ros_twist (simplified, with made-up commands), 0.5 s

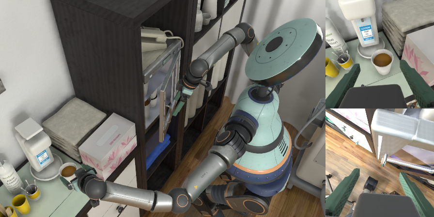R 334 168 250, 29 15 -94, 45 -89 -1, 80. L 512 624 170, 79 -21 -58, -28 -96 -3, 80. Camera -102 974 1230, 36 -57 -74, -84 -54 2

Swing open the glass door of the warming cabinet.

right_twist: {linear: {x: 0.000, y: 0.000, z: -0.089}, angular: {x: 0.00, y: 0.00, z: 0.00}}
right_gripper: {position: 0.080}
left_twist: {linear: {x: 0.000, y: 0.000, z: -0.089}, angular: {x: 0.00, y: 0.00, z: 0.00}}
left_gripper: {position: 0.080}
